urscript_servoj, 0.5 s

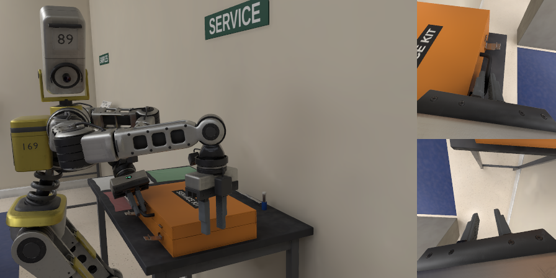R joints 83 86 -75 69 -93 97 -132, 358 -620 137, 0 0 -100, 91 42 0, 34. L joints 89 -17 -109 106 -144 50 64, 240 -266 68, 22 -70 -68, -97 -16 -15, 10. Torso joints 356. Base. Camera 130 -1377 450, 28 95 -16, 96 -29 -3
servoj([1.4550, 1.5019, -1.3162, 1.2121, -1.6276, 1.6967, -2.2984]) # right
rq_move(176) # right
servoj([1.5604, -0.2940, -1.8997, 1.8488, -2.5158, 0.8739, 1.1246]) # left
rq_move(233) # left
set_torso([0.356])
set_base([0.000, 0.000, 0.0000])

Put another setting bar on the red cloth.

servoj([1.5609, -0.2934, -1.8991, 1.8490, -2.5144, 0.8730, 1.1240]) # left
rq_move(198) # left
